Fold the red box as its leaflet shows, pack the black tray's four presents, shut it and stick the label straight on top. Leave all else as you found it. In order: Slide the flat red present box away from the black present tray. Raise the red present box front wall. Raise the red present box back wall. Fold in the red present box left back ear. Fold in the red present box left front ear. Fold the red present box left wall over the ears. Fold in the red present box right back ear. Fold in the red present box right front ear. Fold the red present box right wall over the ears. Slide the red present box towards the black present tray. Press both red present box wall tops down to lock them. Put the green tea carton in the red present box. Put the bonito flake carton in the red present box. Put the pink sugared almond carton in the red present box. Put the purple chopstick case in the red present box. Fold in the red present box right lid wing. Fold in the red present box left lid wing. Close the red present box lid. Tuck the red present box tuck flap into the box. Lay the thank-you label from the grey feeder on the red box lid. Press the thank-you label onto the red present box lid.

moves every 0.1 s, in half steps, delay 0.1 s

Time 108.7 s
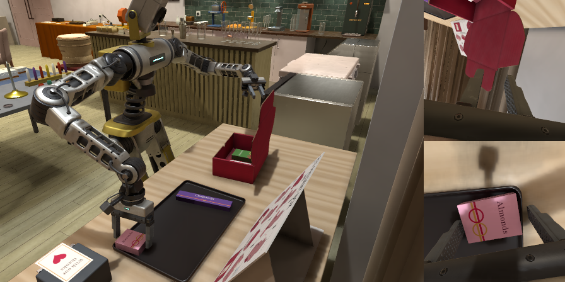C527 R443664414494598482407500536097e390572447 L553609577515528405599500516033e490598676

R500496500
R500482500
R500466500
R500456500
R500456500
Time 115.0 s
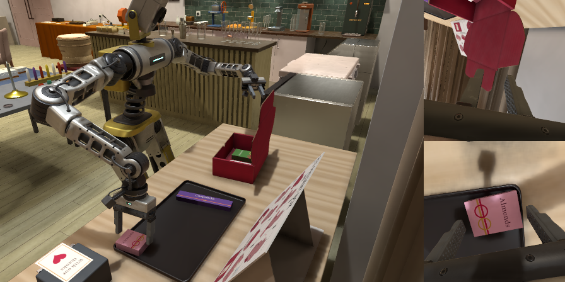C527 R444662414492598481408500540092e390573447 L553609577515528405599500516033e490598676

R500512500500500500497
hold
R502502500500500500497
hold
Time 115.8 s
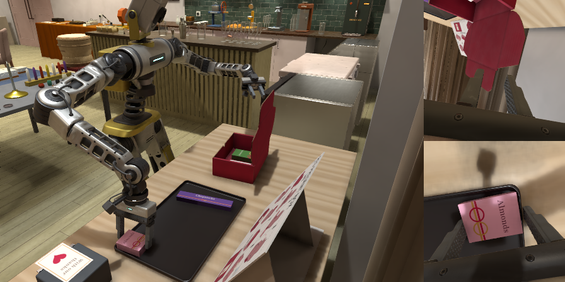C527 R444664413491598482408500540084e391574447 L553609577515528405599500516033e490598676

R502500500500498498497
R502500500500498498497
R500500500500498500497
hold
R500500502500500500497
hold
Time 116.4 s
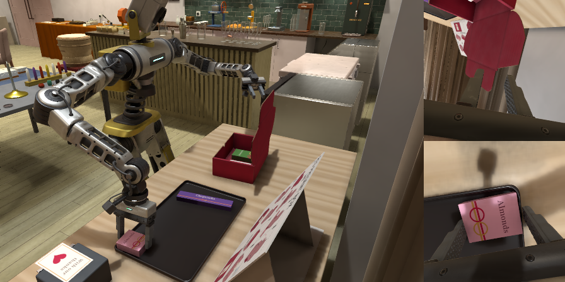C527 R444664414492598481409500540084e391574447 L553609577515528405599500516033e490598676

R500500500500498500497
R500500500
hold
R500500502500498500497
hold
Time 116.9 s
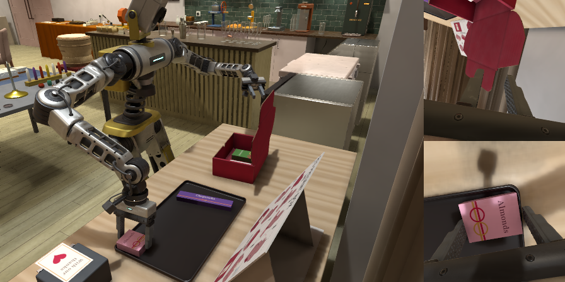C527 R444664413492598481408500540083e391574447 L553609577515528405599500516033e490598676

R500500500
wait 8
R500500500500500500513
hold
hold
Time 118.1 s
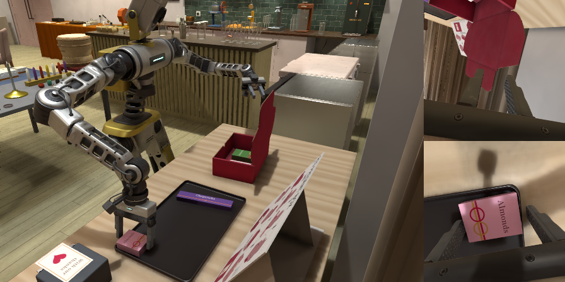C527 R444664414492598481408500540096e391574447 L553609577515528405599500516033e490598676

hold
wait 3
R500490500
R500474500
R500460500
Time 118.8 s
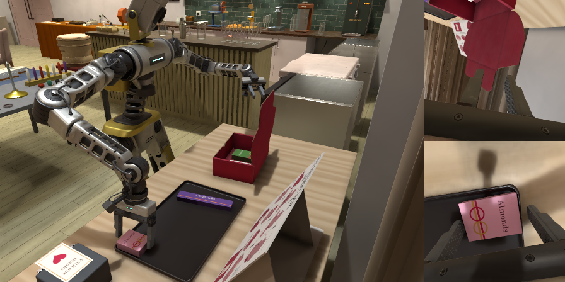C527 R444662413492598481408500540096e390572447 L553609577515528405599500516033e490598676

R500454500
R500466500
hold
hold
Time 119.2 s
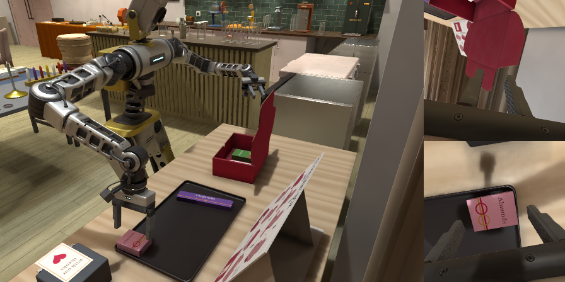C527 R444655414492598481408500540096e388570447 L553609577515528405599500516033e490598676

hold
R500500500
hold
R502510498500502500500
R504524496500504500497
R504532498500504500500
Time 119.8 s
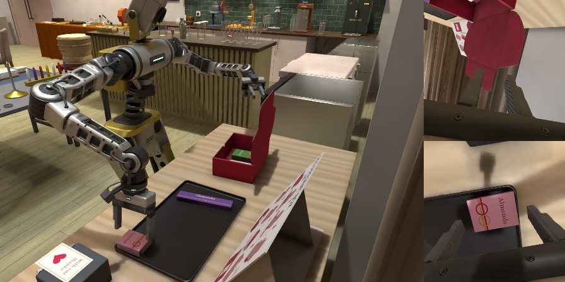C527 R445658413491598482409500542093e389571447 L553609577515528405599500516033e490598676

R502530500498502500497
R500522500
R500514500500500500497
R502508500
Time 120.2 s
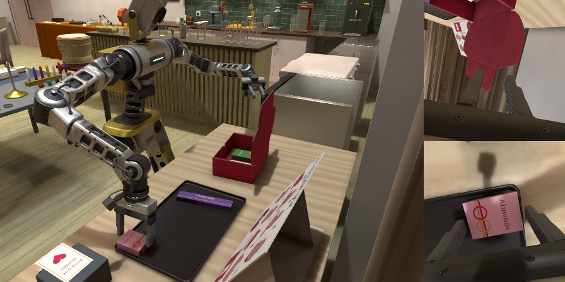C527 R445663413491598481409500542088e391573446 L553609577515528405599500516033e490598676

R500504500500500500497
R500500500
R500498500500500500497
hold
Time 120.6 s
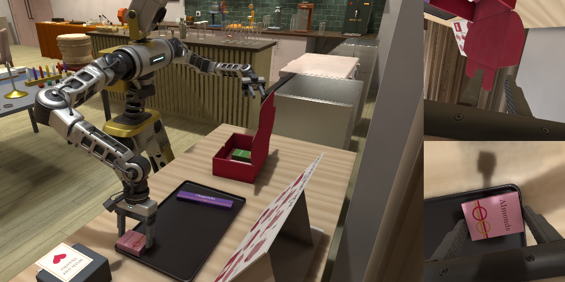C527 R445663413491598481409500542082e391574446 L553609577515528405599500516033e490598676

R500500500500500500497
hold
R500500500500500500497
hold
R500484500500498500497
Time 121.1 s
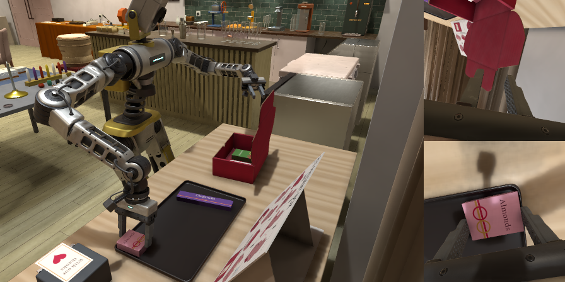C527 R445663413491598481409500542078e391574446 L553609577515528405599500516033e490598676

R502460502500496500497
R510432510500480500497
R519416524500462500497
R535428547500452500500
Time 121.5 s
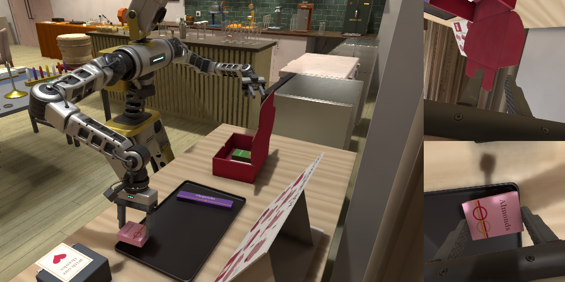C527 R447650415494598480404500528078e387568447 L553609577515528405599500516033e490598676

R554458571500452500497
R566482584500454500500
R570490588502458500500
R570492590502458500500
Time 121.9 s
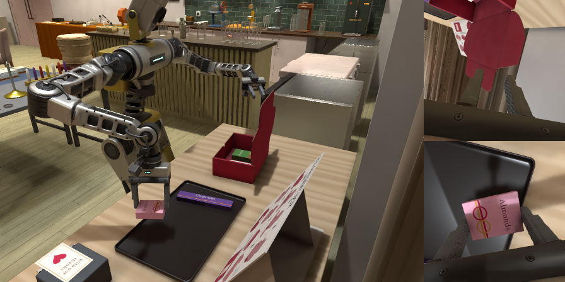C527 R459644432501598479400500495078e390570447 L553609577515528405599500516033e490599676

R570494590500458500500
R570492590500460500500
R570492590500460500500
R568494590500458500500e566538498
